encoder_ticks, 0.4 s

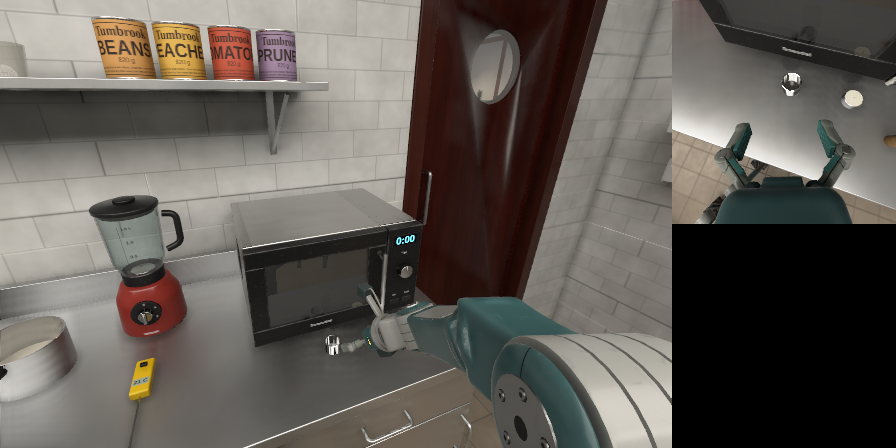R joints -6 17 111 71 30 83, 571 158 1017, 52 53 -67, 72 -69 0, 70. Base. Head 5 23. Camera 34 162 1520, 92 7 -39, 8 -100 0
1975,2246,3311,2852,2391,2994,70,0,0,2048,2099,2306

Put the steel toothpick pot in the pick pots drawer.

1927,2324,3232,2835,2314,3079,70,0,0,2048,2099,2307
